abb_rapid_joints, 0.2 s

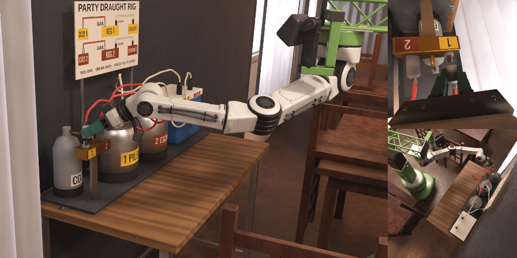R joints -56 74 70 53 -71 -39 7, 1080 292 257, 84 3 -54, -4 100 0, 24. Torso joints 426. Camera 591 1581 696, 12 -95 -29, -99 -14 6
MoveAbsJ [-55.6,73.8,69.7,53.4,-70.6,-38.7,7.0], vmax, fine, tool0;
g_MoveTo 23.9;
Set_torso [425.8];

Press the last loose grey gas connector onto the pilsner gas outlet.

MoveAbsJ [-55.0,73.6,69.6,52.5,-70.5,-38.2,7.3], vmax, fine, tool0;
g_MoveTo 0.0;
